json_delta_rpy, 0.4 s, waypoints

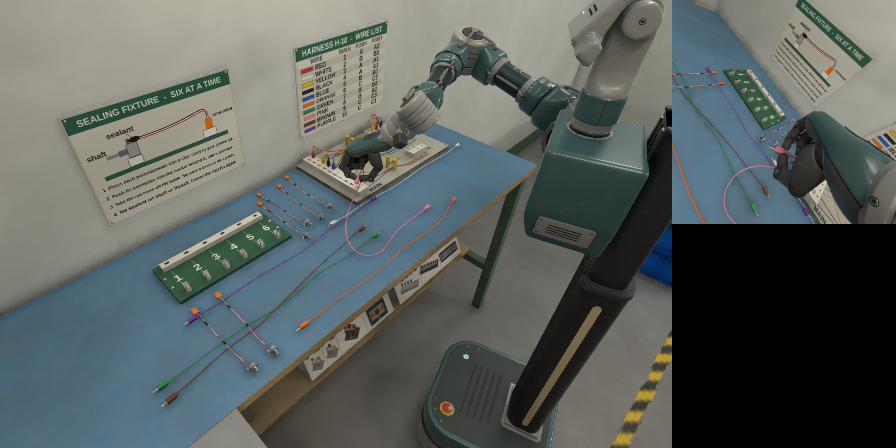R 491 93 1025, 8 10 -99, 97 22 10, 0, tips 18 36 106, 19 55 108, 7 46 62, -11 43 55, -23 42 50. Base. Camera 120 852 1608, 38 -66 -65, -87 -49 -1

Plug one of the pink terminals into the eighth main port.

{"arm": {"position": {"x": 0.4, "y": -0.3, "z": -0.1}, "rotation": {"roll": -0.2, "pitch": 0.0, "yaw": -0.1}, "thumb": {"thumb_x": 1.1, "thumb_y": 9.7, "thumb_z": -4.7}, "index": {"index_x": 1.8, "index_y": -9.4, "index_z": -6.0}, "middle": {"middle_x": 0.0, "middle_y": 0.0, "middle_z": -0.7}, "ring": {"ring_x": 0.7, "ring_y": -0.6, "ring_z": 0.4}, "little": {"little_x": 0.5, "little_y": -0.1, "little_z": 0.3}}, "base": {"forward": -0.4, "left": 2.1, "turn_left": 0.2}}
